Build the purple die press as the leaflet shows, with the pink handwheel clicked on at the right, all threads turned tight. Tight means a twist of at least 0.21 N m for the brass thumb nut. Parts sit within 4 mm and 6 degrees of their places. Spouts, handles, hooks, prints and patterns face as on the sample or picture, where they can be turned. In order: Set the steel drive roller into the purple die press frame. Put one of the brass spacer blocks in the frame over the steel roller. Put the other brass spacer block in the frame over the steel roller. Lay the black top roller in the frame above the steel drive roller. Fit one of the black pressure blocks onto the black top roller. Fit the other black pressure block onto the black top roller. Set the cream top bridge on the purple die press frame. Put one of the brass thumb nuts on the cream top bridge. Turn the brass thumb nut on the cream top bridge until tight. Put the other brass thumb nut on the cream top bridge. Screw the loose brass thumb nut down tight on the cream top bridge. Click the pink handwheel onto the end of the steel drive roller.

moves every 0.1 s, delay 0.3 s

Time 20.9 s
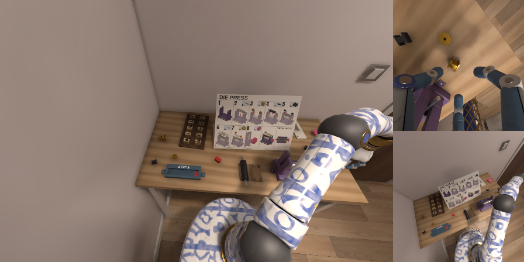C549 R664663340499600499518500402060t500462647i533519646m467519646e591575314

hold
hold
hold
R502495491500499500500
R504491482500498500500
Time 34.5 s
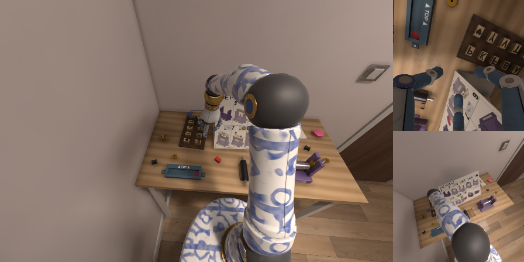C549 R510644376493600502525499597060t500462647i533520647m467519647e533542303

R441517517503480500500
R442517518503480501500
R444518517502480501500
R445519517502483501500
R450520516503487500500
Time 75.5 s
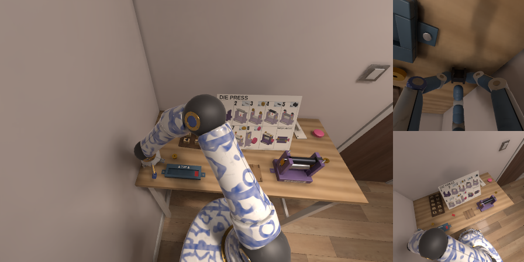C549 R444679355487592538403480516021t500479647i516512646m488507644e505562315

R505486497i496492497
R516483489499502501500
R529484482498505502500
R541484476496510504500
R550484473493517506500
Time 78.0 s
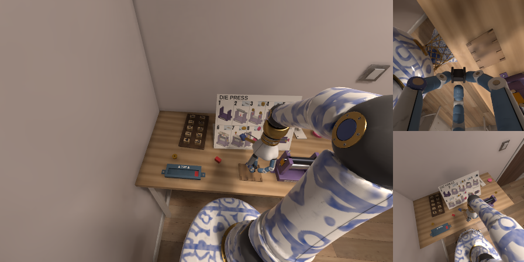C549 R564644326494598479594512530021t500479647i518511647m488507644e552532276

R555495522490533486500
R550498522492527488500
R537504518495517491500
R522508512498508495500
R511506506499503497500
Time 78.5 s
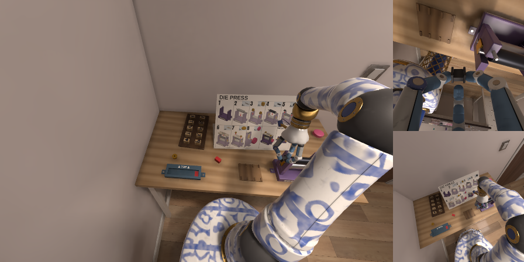C549 R592640334496593464595492469021t500479647i518511647m488507644e568541291

hold
R500500501
hold
hold
hold
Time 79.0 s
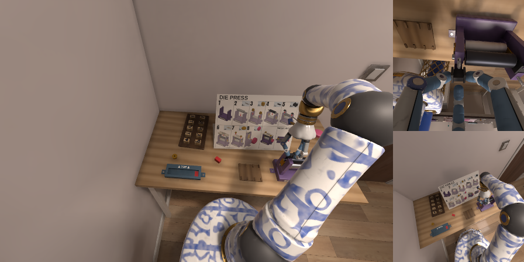C549 R603642340498592460587482454021t500479647i518511647m488507644e574548299

R500504501501503498500
R499508502501505497500
R499510502500504498500
R500510500
R500509500e505503500
R500507500
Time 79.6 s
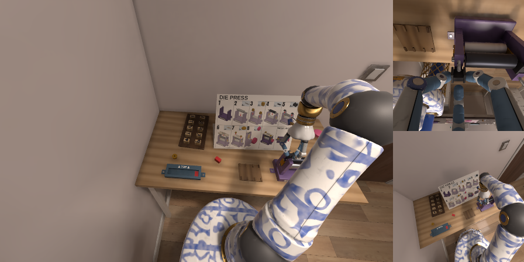C549 R603644340499592461585480451021t500479647i518511647m488507644e573548300

R501504500
hold
hold
Rt500504498i497495498
Rt500501499i499498499
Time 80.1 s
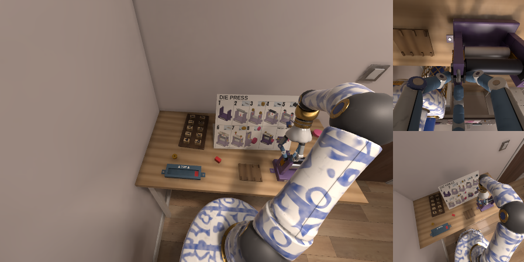C549 R603648341499592461584480450021t500479647i518511647m488507644e575550301

Rt500499500i501500500
Rt500499500i501501500m499501500
Rt500499500i502501500m498501500
Rt500498500i503501500m497502500
Rt500495500i507503500m493504501
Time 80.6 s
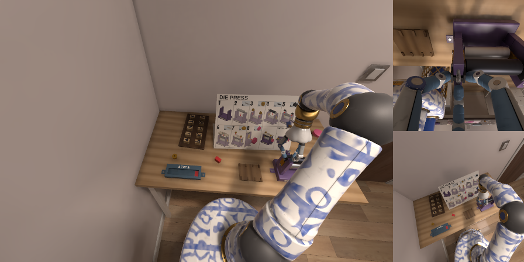C549 R603648341499592461584480450022t500477647i518511647m488507644e575550301

Rt500495500i508503500m492505502
Rt500498500i507503500m492504502
Ri506502501
Rm497502501
Ri503501501m498501501
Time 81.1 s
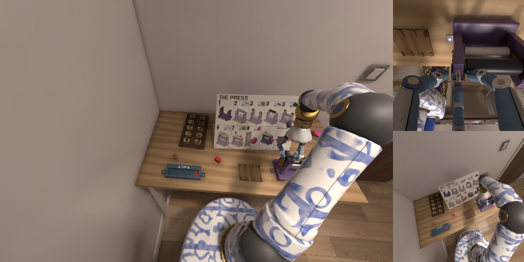C549 R603648341499592461584480450035t500472647i523514646m481512645e575550301

hold
Ri502500501
Ri501500501
hold
R500499499i500500501
R499492499
R499482500501500500500i499500500
R499472505503497501500i498499499
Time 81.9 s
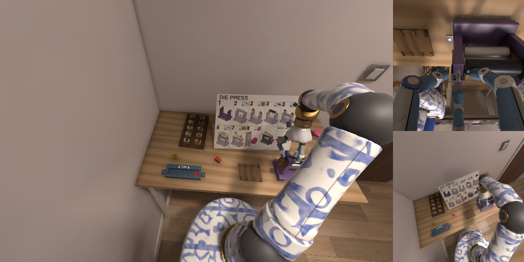C549 R603648341499592461584480450041t500472647i526515647m476514647e575550301

R499468512504493502500i498499499
R497476523506491503500
R495488532507490504500
R495498530505492503500
R497502521504495501500
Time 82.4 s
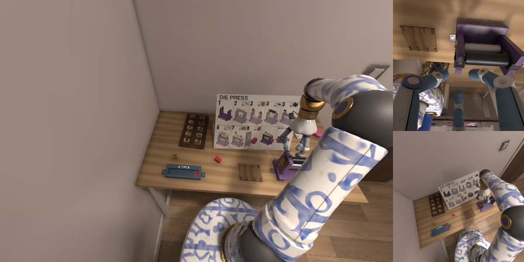C549 R603636344500594465588484455040t500472647i525514647m476514647e572546298

R499502511
hold
hold
hold
B501497500
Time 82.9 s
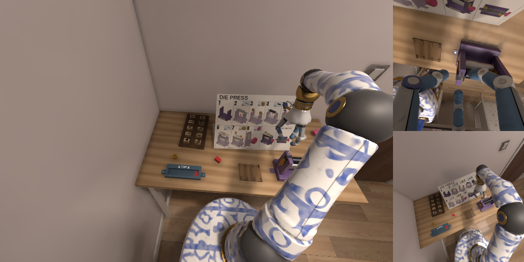C549 R601635356500596472592490463040t500472647i525514647m476514647e573549301

B503489500
B506476499
B510464499
B513454499
B514447499
B515441498
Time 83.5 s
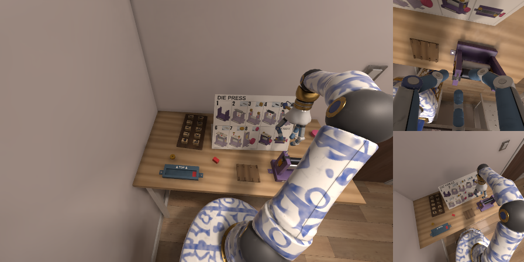C549 R601635356500596472592490463040t500472647i525514647m476514647e574548301

B516439498
B517439498
B516442498
B514448499
B512456499
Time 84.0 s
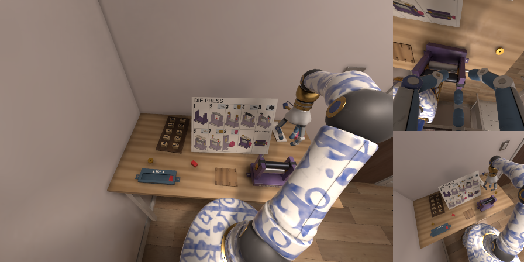C549 R601635356500596472592490463040t500472647i525514647m476514647e573549301

B509466499
B506478499
B503490500
hold
R498499500
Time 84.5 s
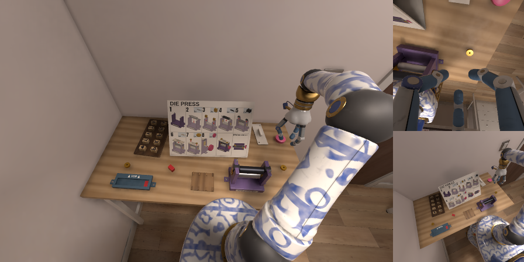C549 R601635356499596472592490463040t500472647i525514647m476514647e572549301

hold
hold
hold
hold
R499505509500499500500
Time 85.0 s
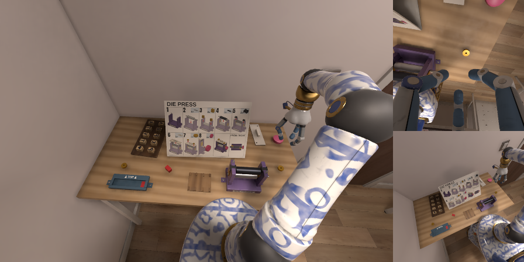C549 R601635356500596472592490463040t500472647i525514647m476514647e573549301

R497510521501498501500
R495517533504494502500
R494521541507491502500
R493523546509488502500
R492524547510487502500
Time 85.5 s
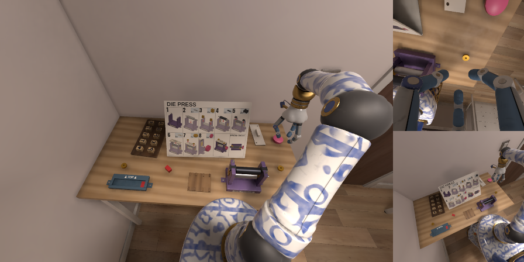C549 R600638362499596473593491465040t500472647i525514647m476514647e574551304

R492526546510486502500
R493527545510486501500
R494529543510486501500e505528519
R494530539509487501500e505529517
R496527528507491500500
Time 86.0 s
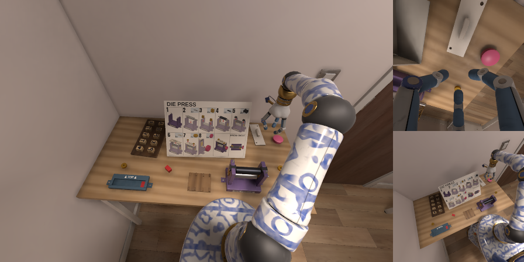C549 R596651386500599488599499486040t500472647i525514647m476514647e576564317

R497521517505495500500
R499512507503497500500
hold
hold
hold
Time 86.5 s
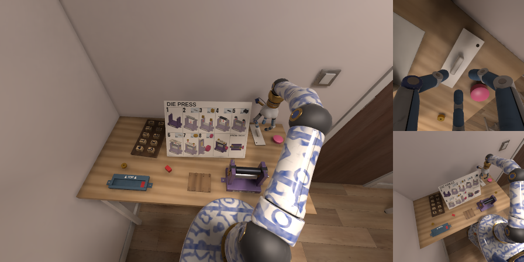C549 R594664401500600499600500503040t500472647i525514647m476514647e577577326

R501507500501501500500
R501516500
R501523500500501499500
R500525501500501499500
R500522500
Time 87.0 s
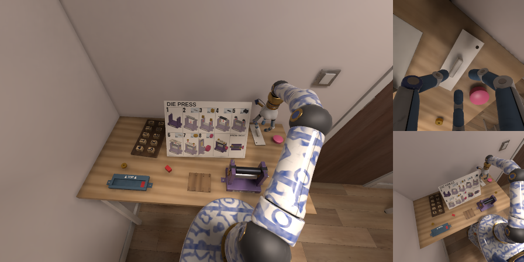C549 R594667402500600500600500503040t500472647i525514647m476514647e578578326

R500515500
R500507500
R500502500
hold
hold
